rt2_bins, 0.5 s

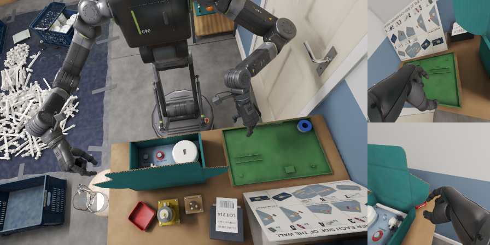R 569 -283 1061, 15 59 -79, 98 3 20, 5, tips 15 38 124, 21 80 126, 5 36 72, -9 33 67, -20 34 62. L 466 289 968, 3 -10 -99, -87 -48 2, 43, tips 15 -7 124, 15 -86 126, 6 -43 74, -10 -40 66, -22 -39 60. Base. Camera 790 110 1776, -43 -6 -90, 10 99 -11

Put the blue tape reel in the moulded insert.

0 128 128 128 128 128 128 242 128 128 128 128 128 128 128 128 128 128 128 128 128 128 128 126 222 114 134 132 158 141 128 128 128 128 128 128 128 128 128 128 128 128 128 128 128 128 128 128
